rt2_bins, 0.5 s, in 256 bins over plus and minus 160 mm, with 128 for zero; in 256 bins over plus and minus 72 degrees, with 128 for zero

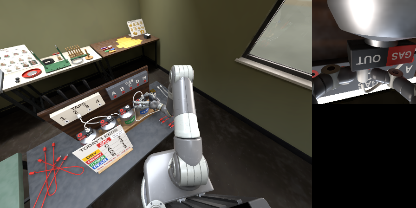R 665 136 996, 69 72 7, -72 69 3, 20, tips 0 -24 158, 30 109 169, 0 20 161, -30 109 169. Base. Camera 15 142 1668, 62 -12 -77, -19 -98 0

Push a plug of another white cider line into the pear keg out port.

0 132 131 145 128 128 128 222 128 128 128 128 136 121 128 128 128 128 134 123 128 128 128
